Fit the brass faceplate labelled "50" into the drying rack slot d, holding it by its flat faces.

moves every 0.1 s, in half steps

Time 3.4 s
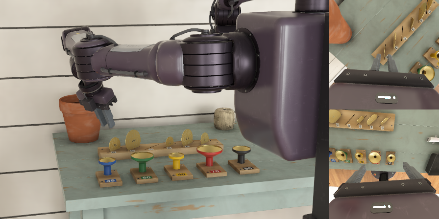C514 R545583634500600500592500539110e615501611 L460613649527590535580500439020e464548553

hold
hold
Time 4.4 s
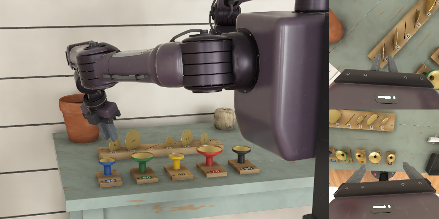C514 R544583634500600500592500539110e615501611 L462625649527590534579499439020e466552555

L516534510
L513522506
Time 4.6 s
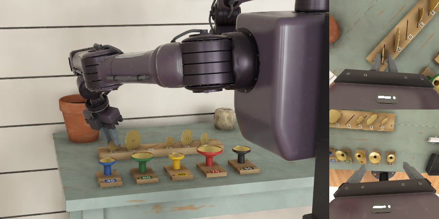C514 R545583634500600500592500539110e615501611 L463629651527590534579499439020e468554557

L507512502
L506504498
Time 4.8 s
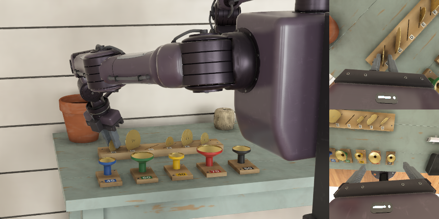C514 R545583634500600500592500539110e615501611 L463630651527590534580500439020e469555558

L505500496
hold
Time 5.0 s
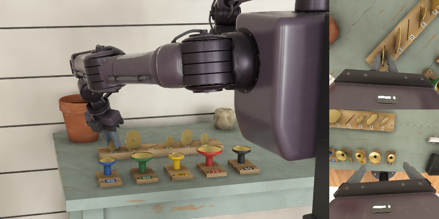C514 R545583634500600500592500539110e615501611 L464630651527590534580500439020e469555558

L503498497501500502480
hold
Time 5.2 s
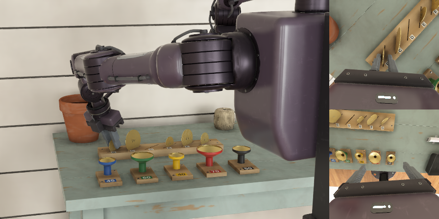C514 R545583634500600500592500539110e615501611 L464630651526590534579500439020e469555558

L504498494500500500500
hold
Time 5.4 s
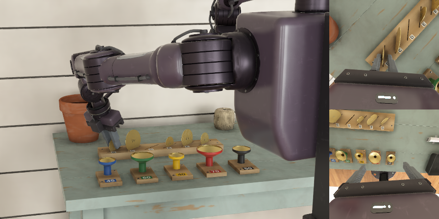C514 R545583634500600500592500539110e615501611 L464630651526590534579500439012e469555557

hold
hold
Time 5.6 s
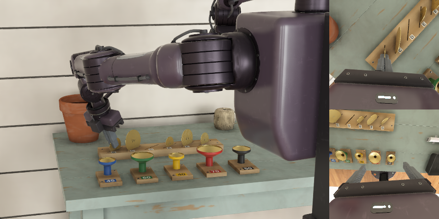C514 R545583634500600500592500539110e615501611 L463630651526590534579500439000e469555557

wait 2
L505496496
hold
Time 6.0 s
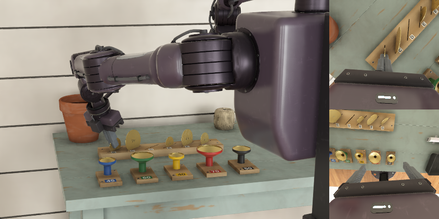C514 R544583634500600500592500539110e615501611 L463630651526590534579500439000e469555557

L505488496
L505476496
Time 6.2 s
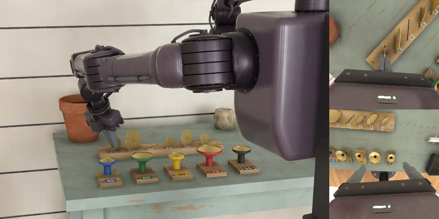C514 R544583634500600500592500539110e615501611 L464629651526590534579500439000e469555557

L505460496
L503444497
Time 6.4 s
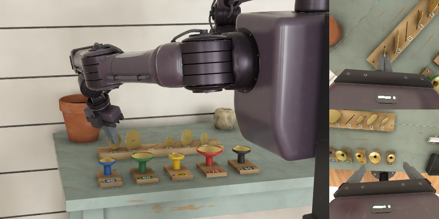C514 R544583634500600500592500539110e615501611 L464626651526590534580500439000e468553557

L512430498
L525422500e499460504
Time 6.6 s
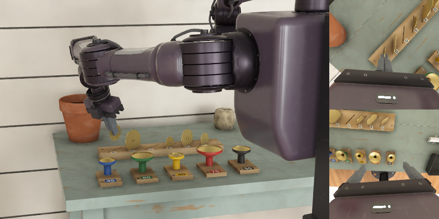C514 R545583634500600500592500539110e615501611 L464618652526590534580500439000e467550556

L549436507e503462508
L575462515e513478513
